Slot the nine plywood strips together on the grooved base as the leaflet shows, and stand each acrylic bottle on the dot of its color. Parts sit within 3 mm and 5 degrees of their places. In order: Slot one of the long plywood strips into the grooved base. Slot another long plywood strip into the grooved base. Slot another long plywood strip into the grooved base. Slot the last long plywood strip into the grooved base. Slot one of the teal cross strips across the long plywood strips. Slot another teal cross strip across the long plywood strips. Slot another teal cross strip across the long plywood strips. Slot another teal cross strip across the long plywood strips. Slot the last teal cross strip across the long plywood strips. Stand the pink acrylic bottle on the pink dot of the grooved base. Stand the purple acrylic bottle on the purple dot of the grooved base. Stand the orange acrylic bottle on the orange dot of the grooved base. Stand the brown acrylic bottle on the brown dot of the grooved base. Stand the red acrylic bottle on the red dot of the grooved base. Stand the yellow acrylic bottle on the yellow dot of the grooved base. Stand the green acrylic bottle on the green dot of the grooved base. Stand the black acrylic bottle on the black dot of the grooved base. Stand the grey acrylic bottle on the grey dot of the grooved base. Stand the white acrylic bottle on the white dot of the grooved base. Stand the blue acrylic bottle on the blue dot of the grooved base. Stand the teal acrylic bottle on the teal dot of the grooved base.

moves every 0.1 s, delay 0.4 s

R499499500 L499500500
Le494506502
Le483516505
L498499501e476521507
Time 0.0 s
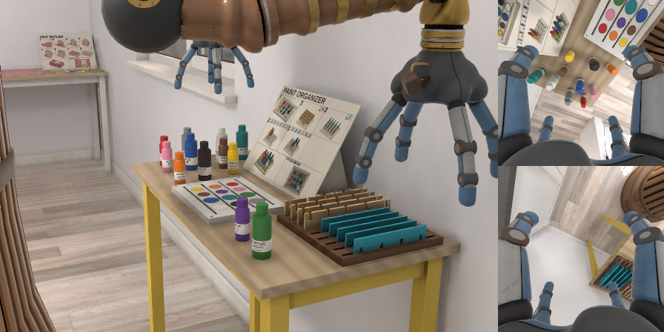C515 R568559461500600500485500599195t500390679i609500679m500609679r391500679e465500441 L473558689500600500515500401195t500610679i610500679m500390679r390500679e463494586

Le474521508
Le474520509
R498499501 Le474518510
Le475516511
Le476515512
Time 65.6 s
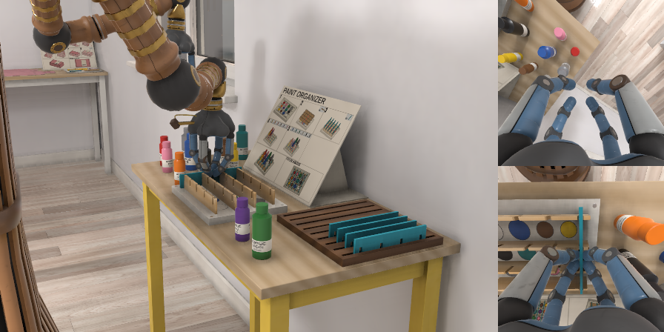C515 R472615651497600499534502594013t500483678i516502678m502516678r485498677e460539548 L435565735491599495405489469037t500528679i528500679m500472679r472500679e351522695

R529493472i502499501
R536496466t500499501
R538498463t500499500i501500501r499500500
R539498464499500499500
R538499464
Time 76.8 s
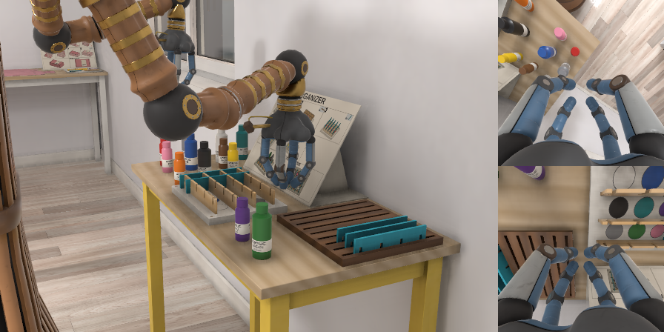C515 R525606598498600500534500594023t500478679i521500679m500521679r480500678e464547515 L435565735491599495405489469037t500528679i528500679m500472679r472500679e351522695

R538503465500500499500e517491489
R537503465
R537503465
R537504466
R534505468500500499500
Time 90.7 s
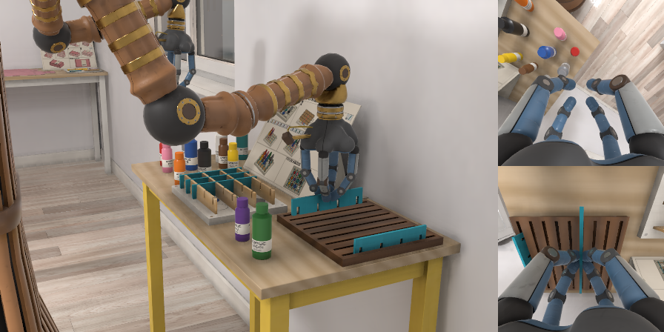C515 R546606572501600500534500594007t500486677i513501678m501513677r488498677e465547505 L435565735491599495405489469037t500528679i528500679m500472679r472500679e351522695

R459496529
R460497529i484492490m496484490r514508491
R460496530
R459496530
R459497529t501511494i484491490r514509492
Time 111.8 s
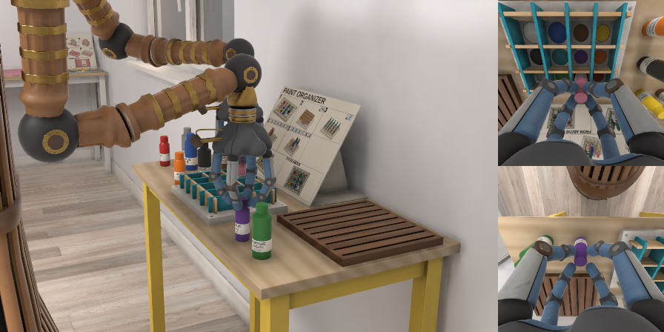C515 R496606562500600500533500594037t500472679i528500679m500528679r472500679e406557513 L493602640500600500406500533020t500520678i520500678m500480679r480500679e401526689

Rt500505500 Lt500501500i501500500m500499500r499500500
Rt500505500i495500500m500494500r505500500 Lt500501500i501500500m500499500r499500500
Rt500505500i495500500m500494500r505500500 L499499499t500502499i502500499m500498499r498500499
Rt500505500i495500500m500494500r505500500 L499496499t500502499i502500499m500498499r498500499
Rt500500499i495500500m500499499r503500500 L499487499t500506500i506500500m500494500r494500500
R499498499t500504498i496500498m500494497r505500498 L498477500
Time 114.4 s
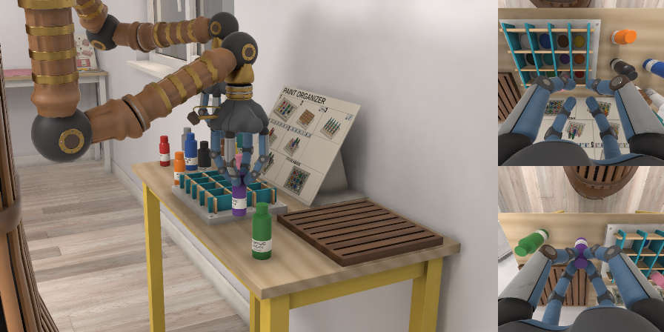C515 R494594569500600500533500594020t500480679i520500678m500520679r480500679e412557514 L482585651500600500406500533036t500528679i528500679m500472679r472500679e390520698

R496496512e497496517 L490497509
R496496513e498497515 L490498508
R496496512e499497513 L490498508
R496496512e499497513 L490498508
R494496523e498495520 L483498515
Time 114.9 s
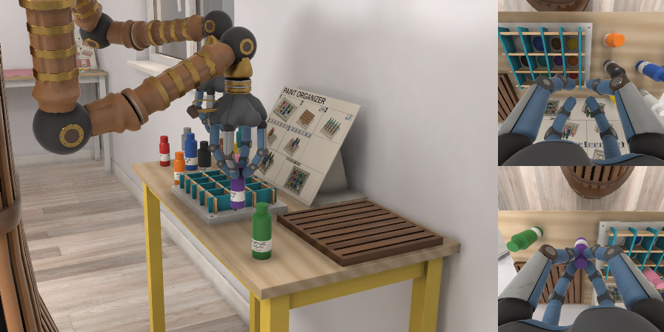C515 R493591575500600500533500594020t500480679i520500678m500520679r480500679e409556523 L478584656501600500406500533036t500528679i528500679m500472679r472500679e384519700

R490496539e495490532 L472498527
R487496550 L465499535500500501500
R487497554 L462500536
R487498553 L463502535
R488499551 L465501533
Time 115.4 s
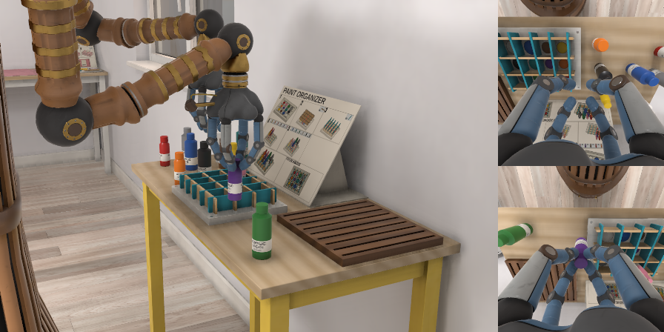C515 R491590586499600500533500594020t500480679i520500678m500520679r480500679e408554532 L470584663500600500406500533036t500528679i528500679m500472679r472500679e376517702

R488500550 L466501533
R488500550i482498490m500480489r519501489e487473543 L465501534
R489499545e483469544 L464501535
R490498534e485472535 L463501535
R493499520e490482521 L468501529
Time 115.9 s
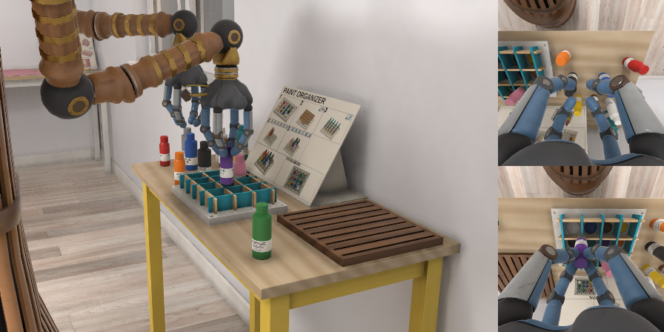C515 R485589613499600499533501594020t500480679i520500678m500520679r480500679e403545554 L453585682500600500406500533036t500528679i528500679m500472679r472500679e352510705

R496499507e495492509 L477500521e481483502
L488499511e492483506
L496499504e498491504
L499499500
hold
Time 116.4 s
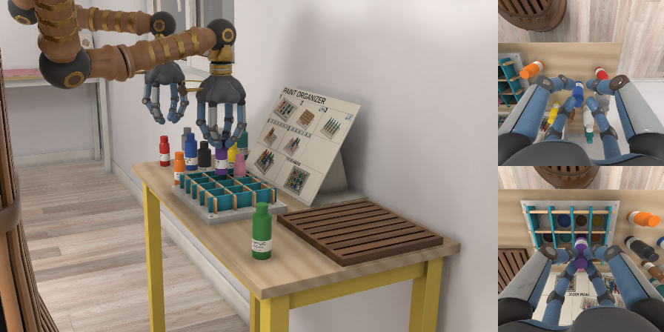C515 R481589635500600500533500594020t500480679i520500678m500520679r480500679e397531573 L433586702500600500406500533036t500528679i528500679m500472679r472500679e331501704

hold
hold
hold
R499500497 L499499498
hold
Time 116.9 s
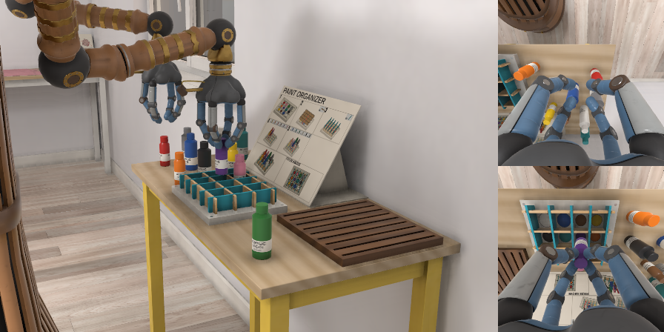C515 R481589635500600500533500594020t500480679i520500678m500520679r480500679e397531573 L431586704500600500406500533036t500528679i528500679m500472679r472500679e329497705

hold
hold
R499502500499500500500
R500507500
R500512500
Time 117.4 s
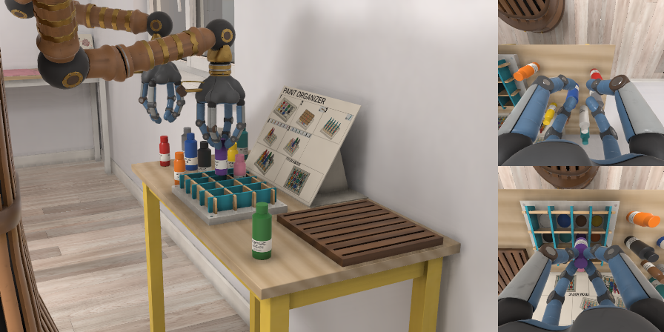C515 R481589634500600500533500594020t500480679i520500678m500520679r480500679e397531573 L431586704500600500406500533036t500528679i528500679m500472679r472500679e329497705

R500516499
R500517498
R499517498
R499513499
R499509499500500499500
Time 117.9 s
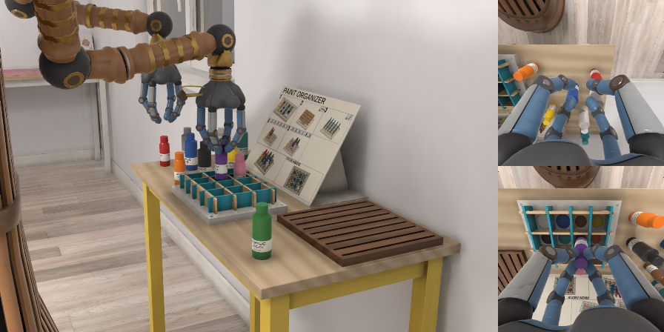C515 R481594635500600499533501594020t500480679i520500678m500520679r480500679e397531573 L431586704500600500406500533036t500528679i528500679m500472679r472500679e329497705

R499505499
R499502499500500500500
hold
R500500498
hold
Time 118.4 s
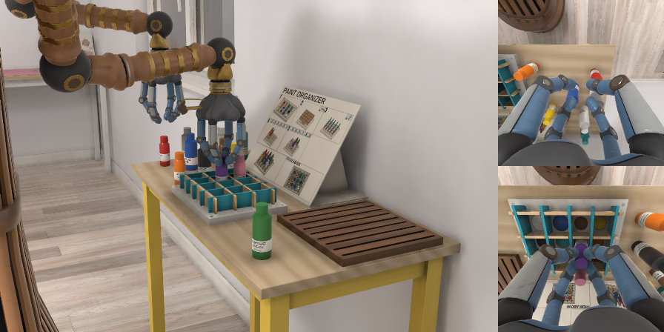C515 R481601635500600498533501594020t500480679i520500678m500520679r480500679e398533571 L431586704500600500406500533036t500528679i528500679m500472679r472500679e329497705

hold
Rt500510495i486499493m500485493r515501492 L504500487
R499500499t500504499i495500498m500495498r505500498 L510501475
Rt500499500i501500500m500501500r499500500 L516503463
Rt500499500i501500500m500501500r499500500 L520504454
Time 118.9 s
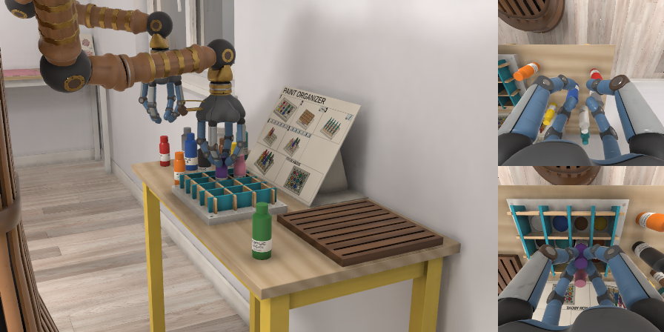C515 R481602635500600499533501594020t500480679i520500678m500520679r480500679e398533571 L431586704500600500406500533036t500528679i528500679m500472679r472500679e329497705

R500500498t500498499i502500499m500502499r498500499 L521506450
R500496499t500498499i502500499m500502499r498500499 L521507450
R499487499t500495500i506500500m500506500r495500500 L520512452
R499477497t500494500i507500500m500507500r494500500 L518516455
R502471489i505500500m500505500 L512519469
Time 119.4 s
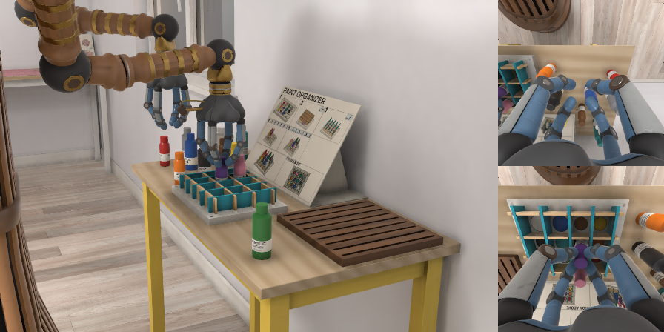C515 R481602635500600498533501594024t500478680i522500679m500521680r478500679e398533571 L438588687500600500406499533036t500528679i528500679m500472679r472500679e336503705

R505470478 L506518483
R508476466i500500501e492497501 L501511493
R511484456e485490508
R512491451e485486512
R512496449e491493505 L500499499
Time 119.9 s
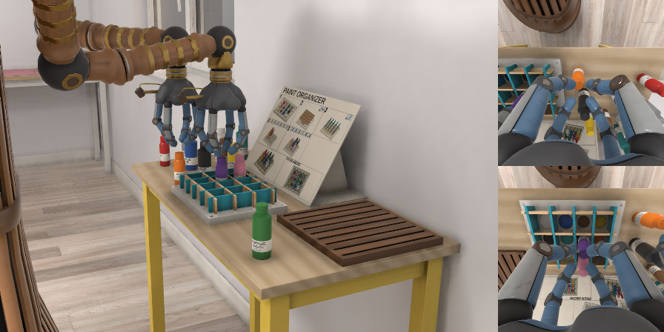C515 R482592632501600499533501594037t500472679i528500678m500528679r472500679e397532572 L447596666499600500406499533036t500528679i528500679m500472679r472500679e350515701

R513500448499500500500e496495504
R513502448
R513503449e503500501
R513505448e504497505
R512505449e508503500
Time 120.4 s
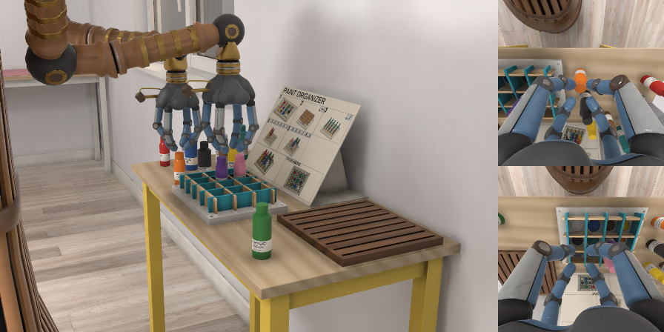C515 R488586608501600500533500594037t500471679i528500679m500528679r472500679e390529573 L447598665499600500406499533036t500528679i528500679m500472679r472500679e351516700

R513506449e512511491
R513506449500500500500e515514487
R513506449e516514487
R513506449e517514486
R513505450e518513486
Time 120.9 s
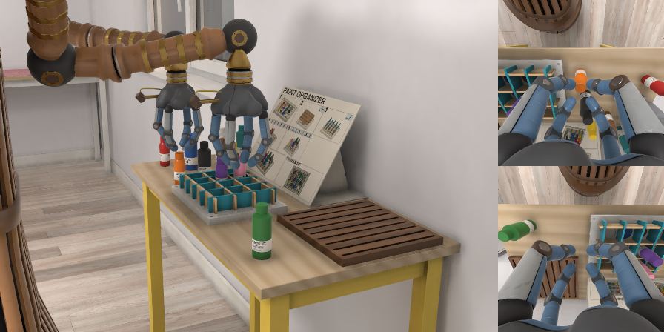C515 R495588580501600500533500594037t500471679i528500679m500528679r472500679e391530573 L448598665500600500406500533036t500528679i528500679m500472679r472500679e351516700

R512505451e519513485
R511505453e519513485
R509504463e515510488
R506503475e511506491
R502501487
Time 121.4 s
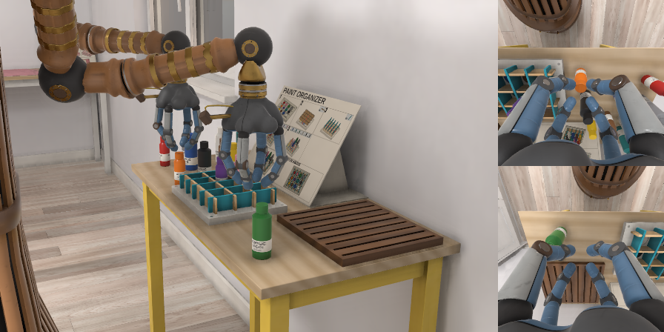C515 R502591553500600500533500594037t500471679i528500679m500528679r472500679e399538565 L448598665500600500406500533036t500528679i528500679m500472679r472500679e351516700

R500500496500500500500
L499499499
hold
hold
hold
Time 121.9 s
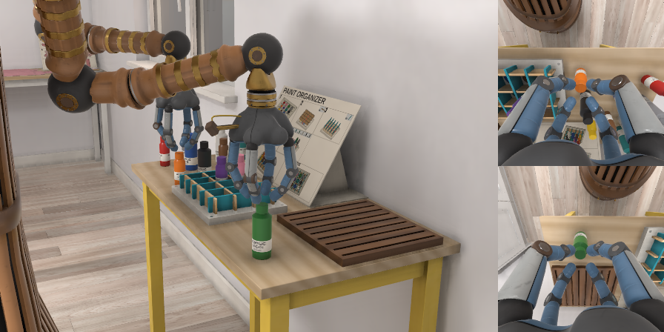C515 R506593539500600500533500594037t500471679i528500679m500528679r472500679e406542559 L448598665499600500406499533036t500528679i528500679m500472679r472500679e351516700

hold
R500500499 L500499499
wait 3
L500508498
L500517498
L499519498
L499515498500500499500
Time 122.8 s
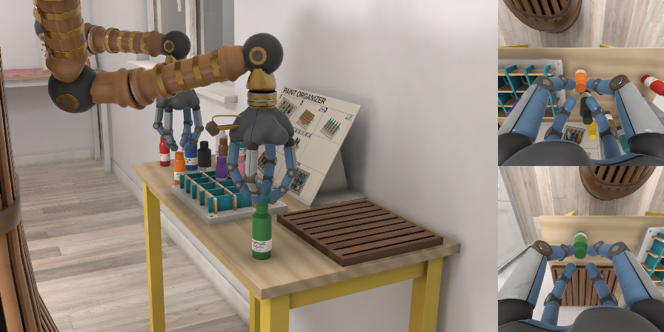C515 R506593539500600500533500594037t500471679i528500679m500528679r472500679e406542559 L448598665499600500406499533036t500528679i528500679m500472679r472500679e351516700

L499508498
L499502499
hold
hold
Lt500497500i497500500m500503500r503500500
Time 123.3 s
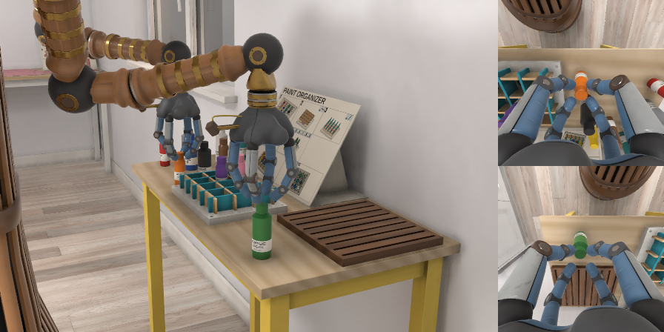C515 R506593539500600500533500594037t500471679i528500679m500528679r472500679e406542559 L448606665500600500406500533036t500528679i528500679m500472679r472500679e351518698

Lt500495500i495500500m500505500r505500500
Lt500495500i495500500m500505500r505500500
Lt500495500i494500500m500506500r506500500
Lt500495500i494500500m500506500r506500500
Lt500495500i494500500m500506500r506500500
Lt500498499i496500498m500504498r504500498
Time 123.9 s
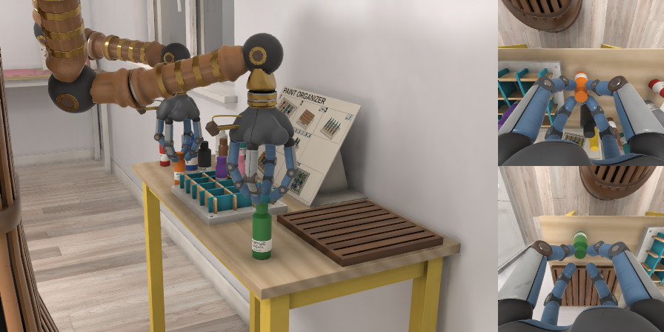C515 R506593539500600500533500594037t500471679i528500679m500528679r472500679e406542559 L448607665500600500406500533030t500524679i525500679m500475679r475500679e351518698

Lt500493495i489500493m500511493r511500493
Lt500488492i482500489m500518489r518500489
Lt500487492i481500488m500520488r519500488
L499497498i481500489m500519489r519500489
L500487498
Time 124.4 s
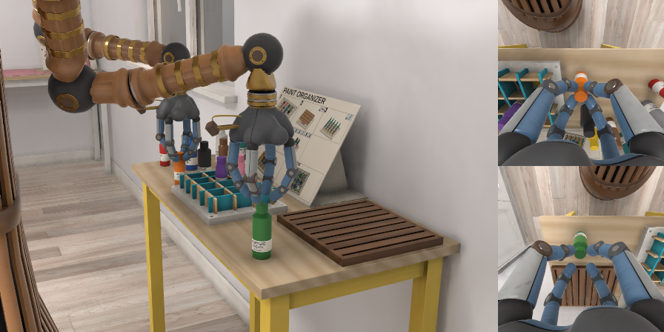C515 R506593539500600500533500594037t500471679i528500679m500528679r472500679e406542559 L448606665500600500406500533022t500521680i521500680m500479680r479500680e351518698

L502475497t500488494
L508466493
L517463487
L529471480
L538483473
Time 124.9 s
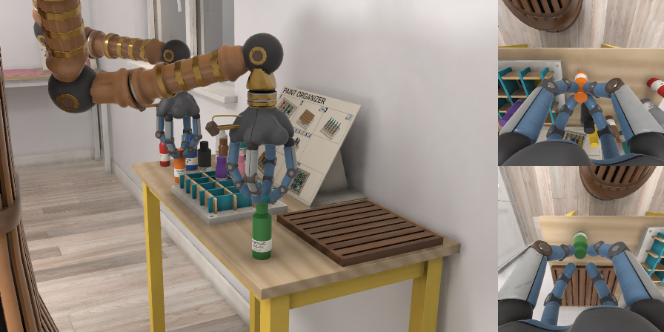C515 R506593539500600500533500594037t500471679i528500679m500528679r472500679e406542559 L448603664500600500406500533020t500520678i520500678m500480678r480500678e351518699

L543493469
L541498470
L532499476
L522499483
L510499491
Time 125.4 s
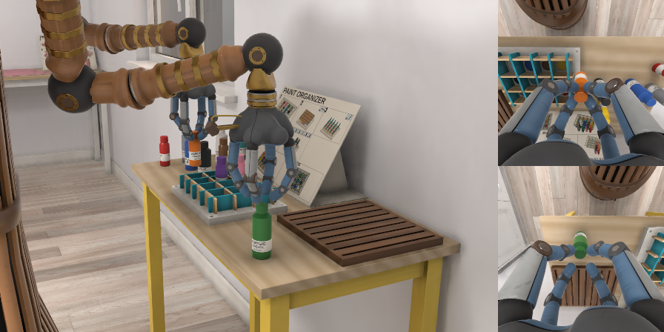C515 R506593539500600500533500594037t500471679i528500679m500528679r472500679e406542559 L462589655500600500406500533020t500520678i520501678m500480678r480501678e365520700

L502499497
hold
hold
hold
hold
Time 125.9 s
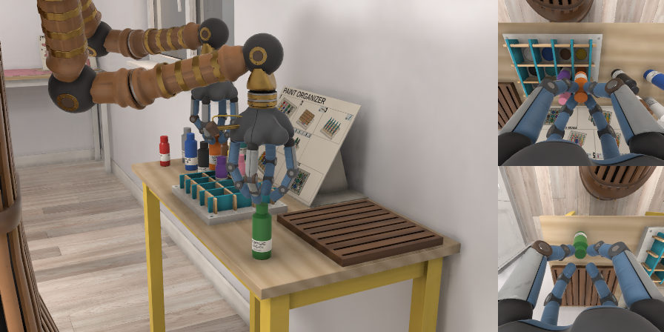C515 R506593539500600500533500594037t500471679i528500679m500528679r472500679e406542559 L475589646500600500406500533020t500520678i520500678m500480678r480501678e384525694

L499504498
L499509498500500501500
L499513499
L499516499
L499518499
L499517498
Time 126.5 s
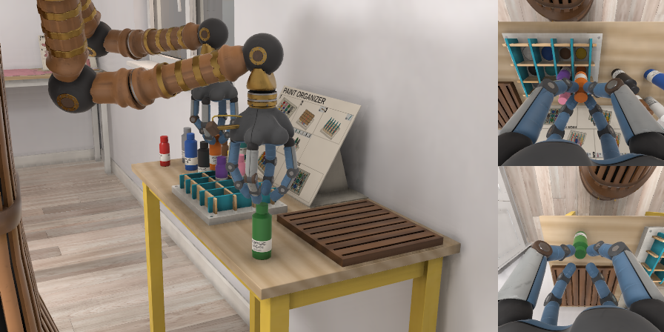C515 R506593539500600500533500594037t500471679i528500679m500528679r472500679e406542559 L475590646500600500406500533020t500520678i520501678m500480678r480501678e383525694

L499513499
L499509498
L500505498
L500502499
L499500499
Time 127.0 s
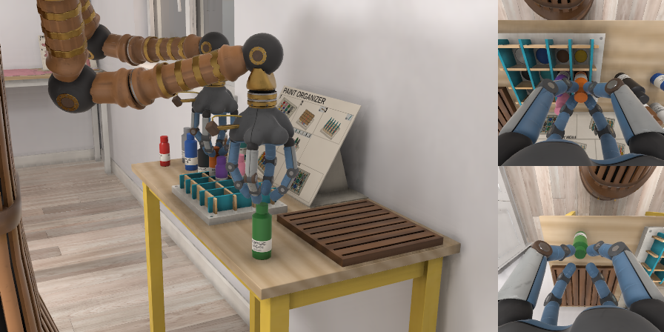C515 R506593539500600500533500594037t500471679i528500679m500528679r472500679e406542559 L475599646499600500406499533020t500520678i520500678m500480678r480501678e383527692

hold
hold
hold
hold
L500500499t500490495i486500493m500514493r514499493
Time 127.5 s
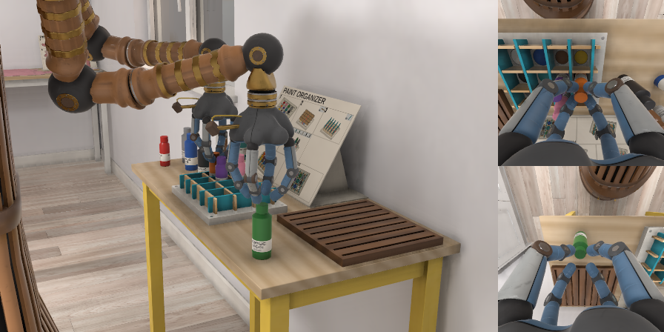C515 R506593539500600500533500594037t500471679i528500679m500528679r472500679e406542559 L475602646499600500406499533020t500520678i520501678m500480678r480501678e382528692

L500501499t500497499i495500498m500505498r505500498
Lt500501500i501500500m500499500r499500500
Lt500501500i501500500m500499500r499500500
L499500499t500502500i502500500m500498500r498500500
L499497499t500502500i502500500m500498500r498500500
L499487499t500506500i506500500m500494500r494500500
L500476501
L500470508500501500500
L500470518500502500500
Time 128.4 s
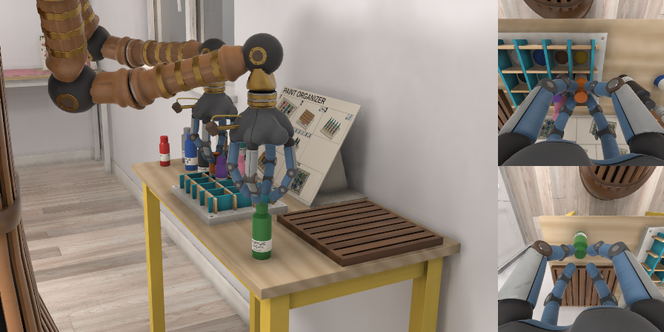C515 R506593539500600500533500594037t500471679i528500679m500528679r472500679e406542559 L475602646499600500406499533025t500522679i522501679m500478679r478501679e382528692

L501478532500502500500
L502490543500503500500
L502501548500504500500i500499500
L502507549500504500500
L501509549500503500500
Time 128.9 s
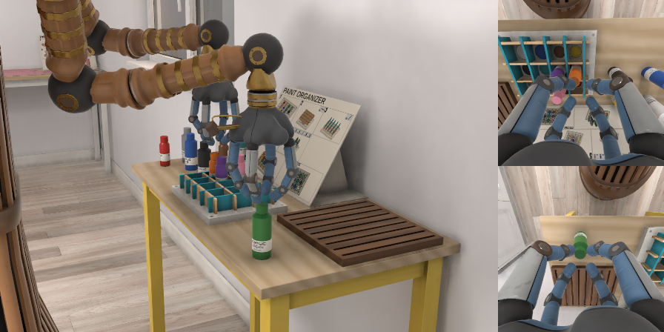C515 R506593539500600500533500594037t500471679i528500679m500528679r472500679e406542559 L476589652500600500406500535036t500528679i528501679m500472679r472501679e382524696

L501510549501503500500
L502510549501503499500
L502510549501503499500e498487510
L501510549501503500500
L502509545500503500500
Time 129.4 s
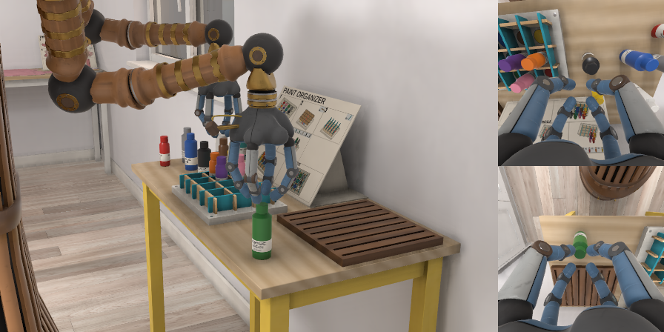C515 R506593539500600500533500594037t500471679i528500679m500528679r472500679e406542559 L477592679499600499409500541036t500528679i528500679m500472679r472501679e377516703

L501506535500503499500
L500504524501502499500
L500501511
hold
hold
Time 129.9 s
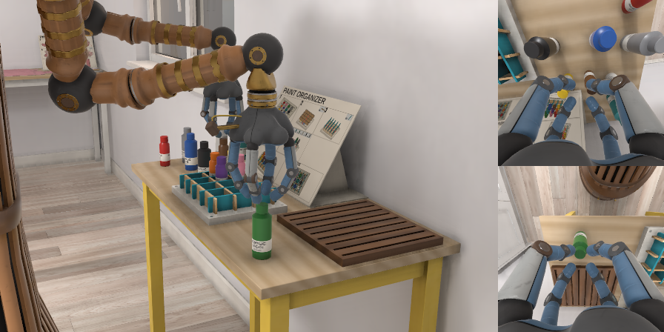C515 R506593539500600500533500594037t500471679i528500679m500528679r472500679e406542559 L479598706499600499412500547036t500528679i528500679m500472679r472501679e376510708

L499499498
hold
hold
L498508499
L497516499
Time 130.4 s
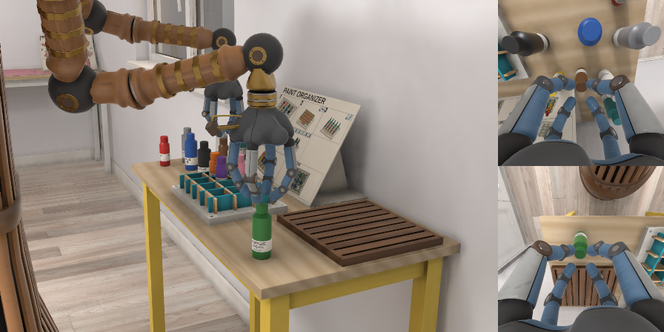C515 R506593539500600500533500594037t500471679i528500679m500528679r472500679e406542559 L479598710500600500412500548036t500528679i528500679m500472679r472501679e376509708

L497518499
L498515499
L499508499
hold
hold
hold
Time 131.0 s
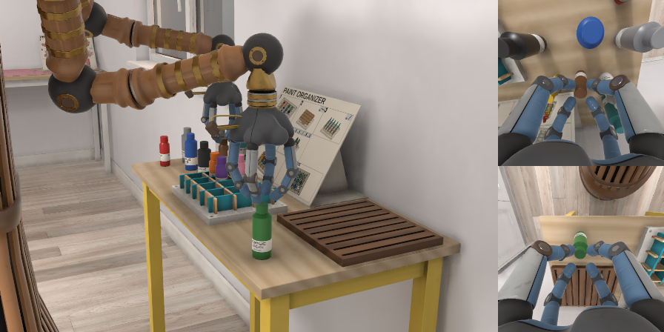C515 R506593539500600500533500594037t500471679i528500679m500528679r472500679e406542559 L478604710500600500412500548036t500528679i528500679m500472679r472501679e376511707

hold
Lt500497500i497500500m500503500r503499500
Lt500495500i495500500m500505500r505499500
Lt500495500i495500500m500505500
Lt500495500i494500500m500506500r505500500
Lt500495500i494500500m500506500r505500500
Lt500495500i494500500m500506500r505500500
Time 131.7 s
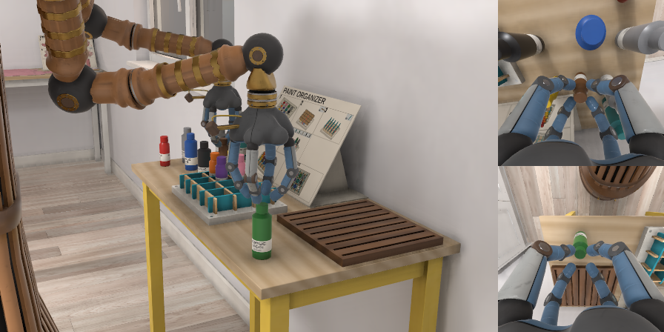C515 R506593539500600500533500594037t500471679i528500679m500528679r472500679e406542559 L478607710500600500412500548034t500526679i527500679m500473679r473500679e376512706

Lt500499499i498500499m500503499r502500499
Lt500495497i491500495m500510495r509500495
Lt500490494i484500491m500517490r516500491
Lt500486492i480500488m500520487r520500488
L499497498m500519488r519500489
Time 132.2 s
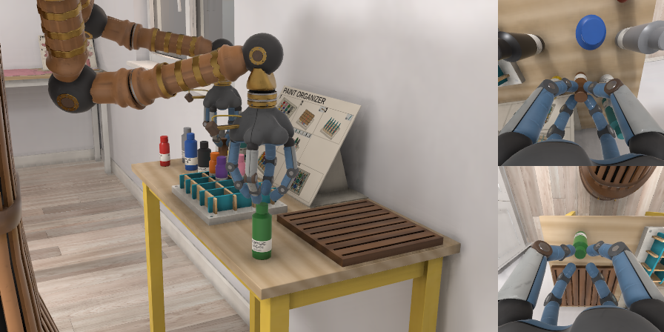C515 R506593539500600500533500594037t500471679i528500679m500528679r472500679e406542559 L478607710500600500412500548022t500520680i521500680m500478681r478500680e376512706

L499487497m500519489e499494504
L497475494i482500490e495490507
L492465485500499499500e489490507
L488459475500498500500
L489458467500498500500
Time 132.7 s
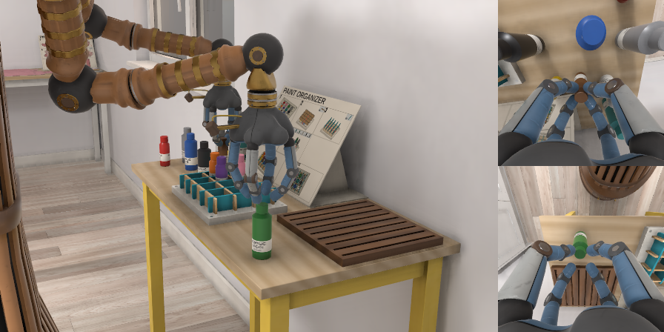C515 R506593539500600500533500594037t500471679i528500679m500528679r472500679e406542559 L478606710500600500412500548020t500520678i519500679m500480678r480500678e376512706

L495461462500498500500
L505467459500497501500
L513474456499497501500
L513486451499498501500e525506496
L506495449500498501500e521510493
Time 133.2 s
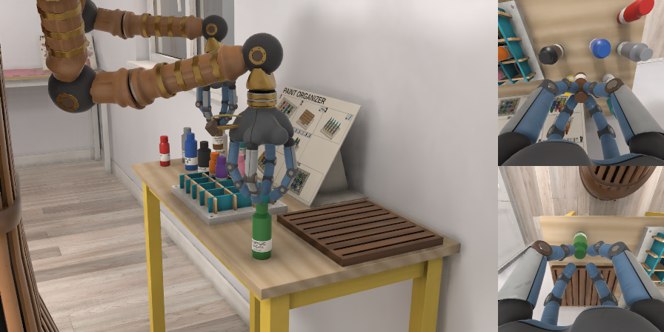C515 R506593539500600500533500594037t500471679i528500679m500528679r472500679e406542559 L473586699501600501411501545020t500520678i519500679m500480679r480500678e370508709

L492499448500498500500e508514490
L479500450499498500500e496515489
L473502452499498500500
L474504452500498500500
L480507450500498501500i482502490m501519490r519498490
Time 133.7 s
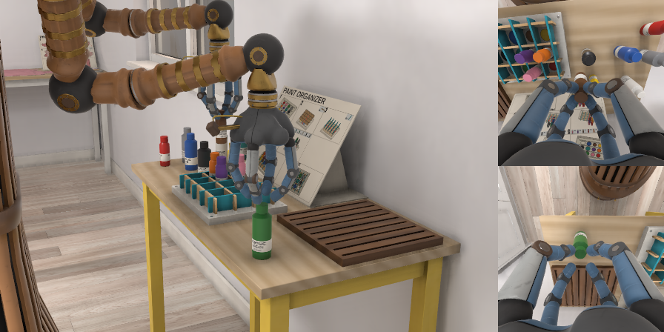C515 R506593539500600500533500594037t500471679i528500679m500528679r472500679e406542559 L478578674500600501409500541020t500520678i519500679m500480679r480500678e378511707

L489510448499498501500
L500514449499497501500
L507517453
L508517466500499500500
L506514480500499500500
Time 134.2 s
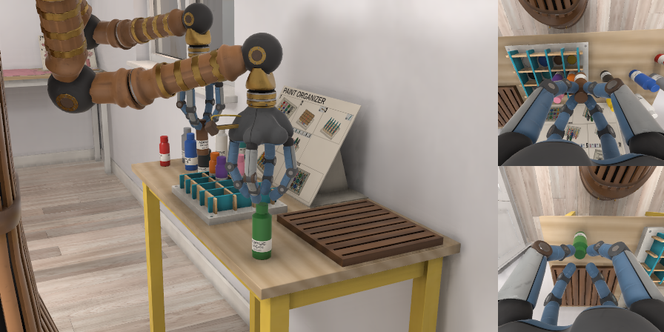C515 R506593539500600500533500594037t500471679i528500679m500528679r472500679e406542559 L466580650501600501407500537020t500520678i519500679m500480679r480500679e375520700

L503508491
L500502497
hold
hold
L500503497
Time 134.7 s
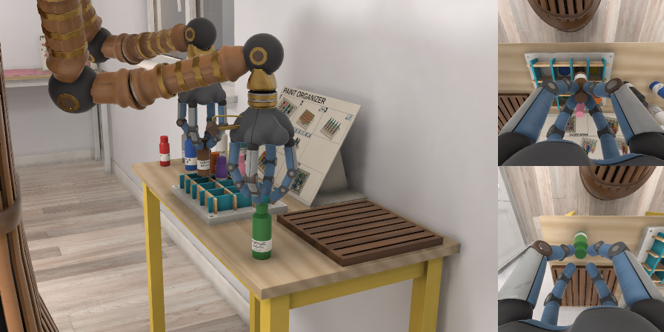C515 R506593539500600500533500594037t500471679i528500679m500528679r472500679e406542559 L468588629500600500406499534020t500520678i519500679m500480679r480500679e385529690

L500508496
L500513497
L499516499
L499517499
L499516499
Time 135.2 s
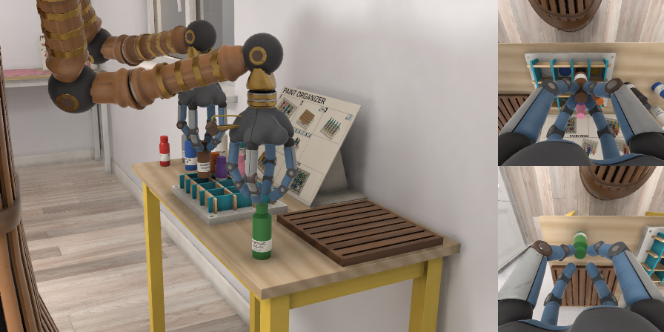C515 R506593539500600500533500594037t500471679i528500679m500528679r472500679e406542559 L468590629500600500406500534020t500520678i519500679m500480679r480500679e385529689

L500513499
L499510499
L499505499
L500502499
hold
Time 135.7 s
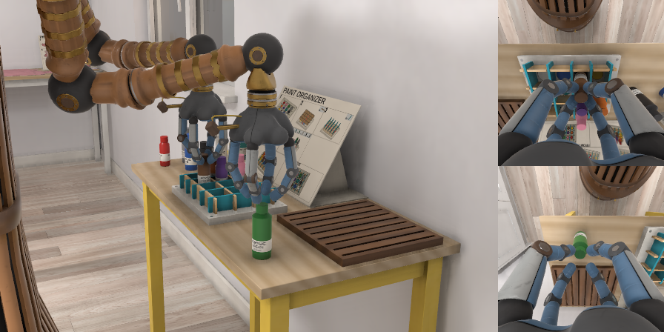C515 R506593539500600500533500594037t500471679i528500679m500528679r472500679e406542559 L468600628500600500406500534020t500520678i519500679m500480679r480500679e384531688

hold
L499499499
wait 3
L499500499t500494497i491500495m500510495r510500495
L499501499t500499500i499500500m500501500r501500500
Lt500501500i501500500m500499500r499500500
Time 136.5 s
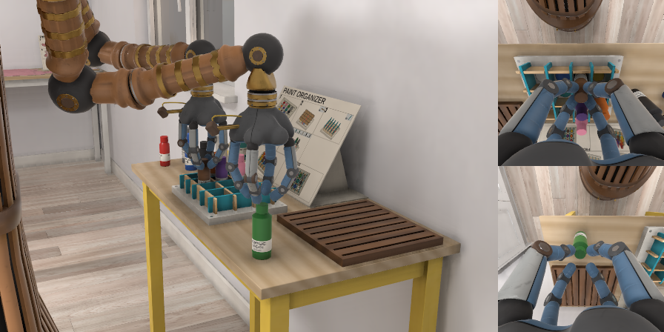C515 R506593539500600500533500594037t500471679i528500679m500528679r472500679e406542559 L468602628500600500406500534020t500520678i520500679m500480679r480500679e383531688

Lt500502500i501500500m500499500r498500500
L500499499t500502499i502500499m500498499r498500499
L500496499t500503499i502500499m500498499r497500499
L499485499t500506500i507500500m500493500r494500500
L498475501m500495500
L494470510501499500500
L489472522i502500500r499500500
L483479536
L479488545
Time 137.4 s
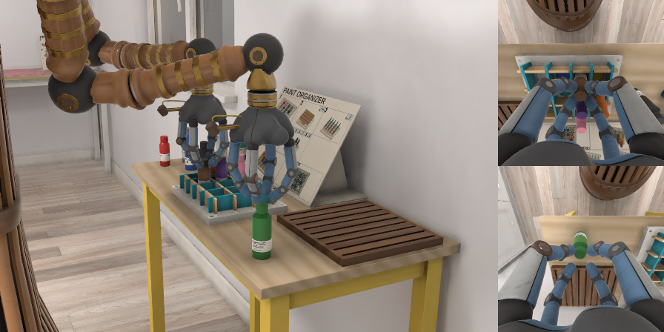C515 R506593539500600500533500594037t500471679i528500679m500528679r472500679e406542559 L468600629500600500406500534029t500524678i524500678m500476679r475500678e383531688

L477496548499499501500
L477501549
L477504548500499500500
L477505548
L477507548
